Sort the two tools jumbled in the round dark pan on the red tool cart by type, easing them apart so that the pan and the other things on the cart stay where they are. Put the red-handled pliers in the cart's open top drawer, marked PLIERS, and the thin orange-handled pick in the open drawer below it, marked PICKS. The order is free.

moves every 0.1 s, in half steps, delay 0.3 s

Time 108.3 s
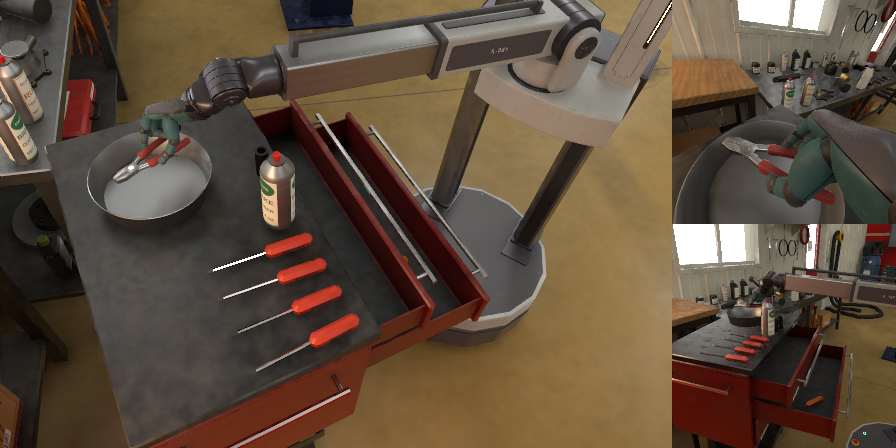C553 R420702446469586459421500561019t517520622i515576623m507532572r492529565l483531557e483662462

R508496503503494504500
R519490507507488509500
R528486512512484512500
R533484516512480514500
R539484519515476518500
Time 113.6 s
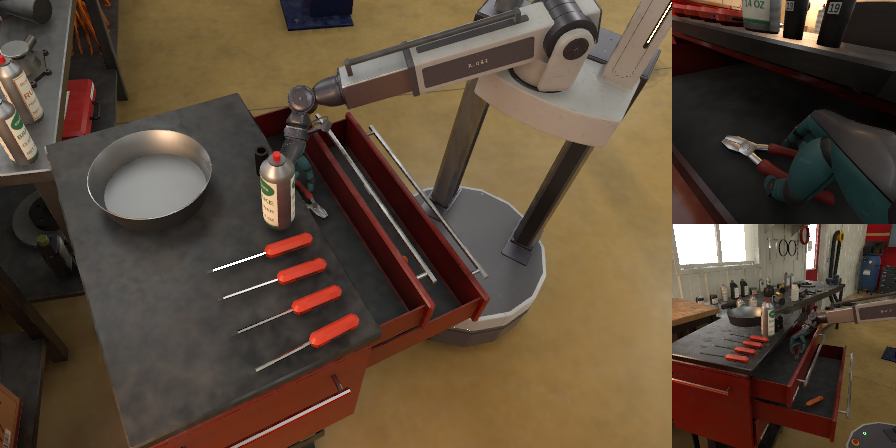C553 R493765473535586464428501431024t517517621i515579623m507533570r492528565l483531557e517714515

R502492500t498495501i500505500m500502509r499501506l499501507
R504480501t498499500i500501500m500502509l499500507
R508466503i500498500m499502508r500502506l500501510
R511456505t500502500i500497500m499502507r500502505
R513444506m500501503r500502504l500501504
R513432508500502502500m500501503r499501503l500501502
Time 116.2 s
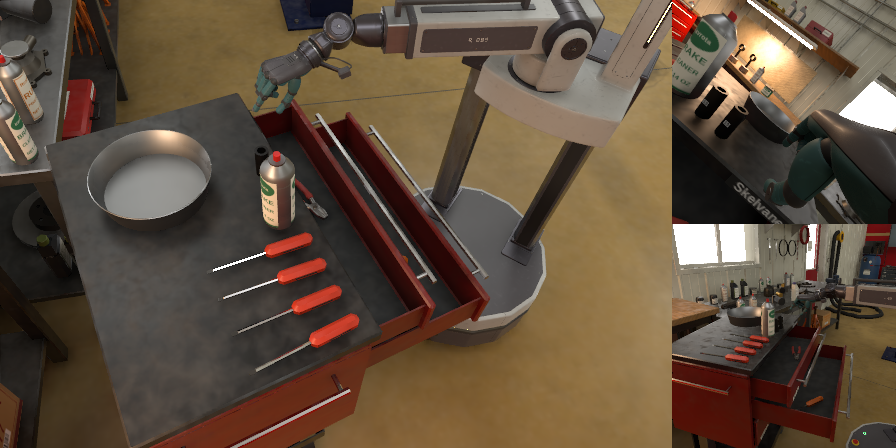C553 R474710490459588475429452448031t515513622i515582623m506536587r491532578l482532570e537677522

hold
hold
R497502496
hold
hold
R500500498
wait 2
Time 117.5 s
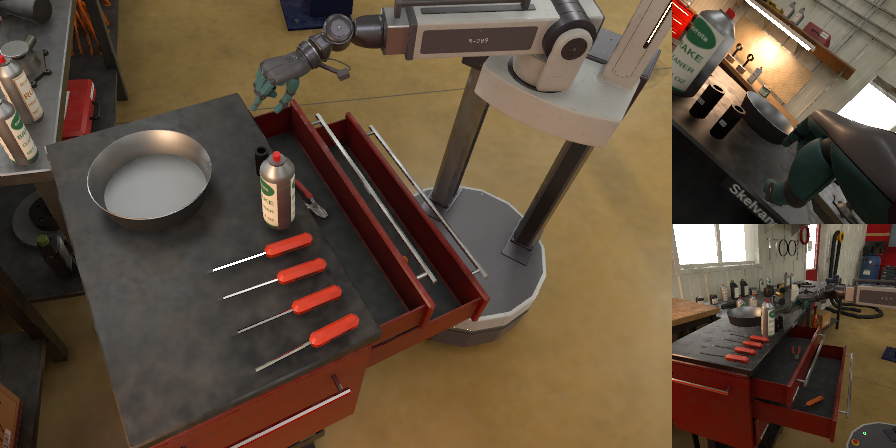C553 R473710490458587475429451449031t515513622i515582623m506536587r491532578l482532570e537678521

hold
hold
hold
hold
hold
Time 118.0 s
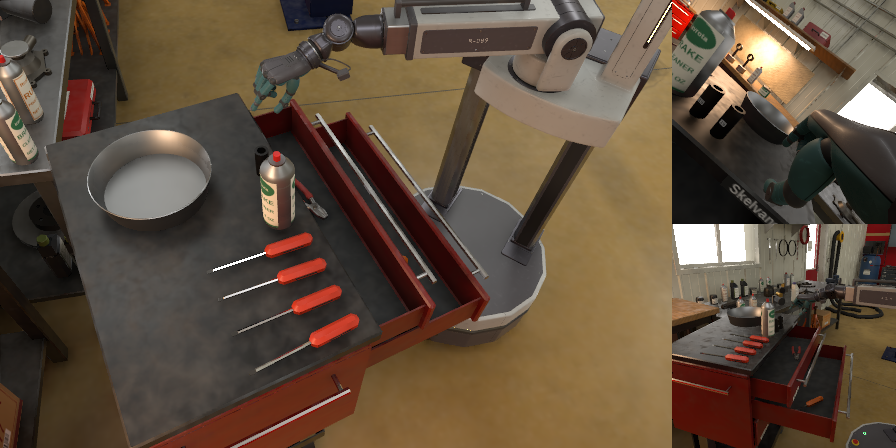C553 R473710490458587475429451449031t515513622i515582623m506536587r491532578l482532570e537678521

done
